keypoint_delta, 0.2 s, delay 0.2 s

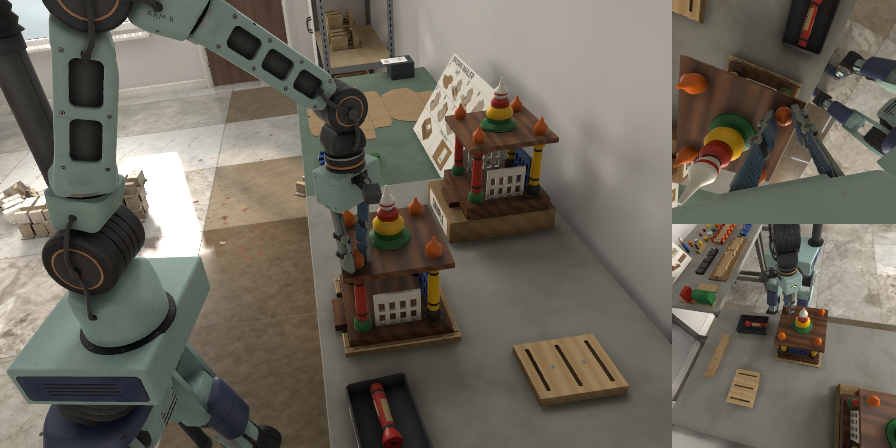R -22 556 727, 1 100 0, -74 1 -67, 27. Base. Camera 765, -6 55 83, 99 10 0

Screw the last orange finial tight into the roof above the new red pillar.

R499500499506500460495500541 B500500500
